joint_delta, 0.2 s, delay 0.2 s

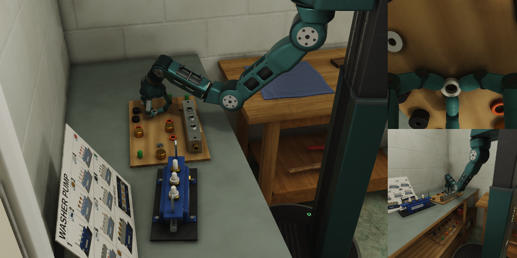R joints 12 35 81 -19 -80 -153, 595 -152 14, 0 0 -100, -74 68 0, 22, tips 0 -21 135, 16 9 135, -16 9 135. Torso joints 592. Base. Camera 333 1253 934, 6 -82 -57, -100 -7 -2

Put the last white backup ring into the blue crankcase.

R434472650516388445483t500515491i480488484m520489484 B500500500
